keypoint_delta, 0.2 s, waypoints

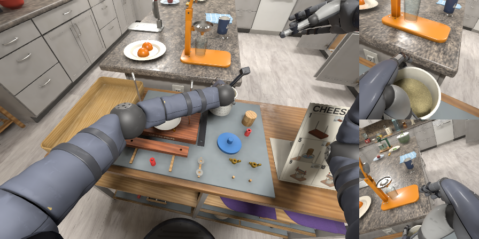R 292 160 450, -67 58 46, 57 0 82, 96, tips 15 -12 123, 21 106 124, 4 106 125, -13 107 122, -28 104 102. L 226 473 545, 62 71 33, 47 -1 -88, 96, tips -3 4 122, 21 -129 108, 2 -120 118, -16 -119 114, -31 -125 84. Base. Head 2 51. Camera 598, 0 77 63, 100 0 0

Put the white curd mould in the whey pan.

R499499498500500500500499500t500500500 L494455502498502501499499501t500470503i500500500m501520504r503522505l500500500 B501500500 E500500
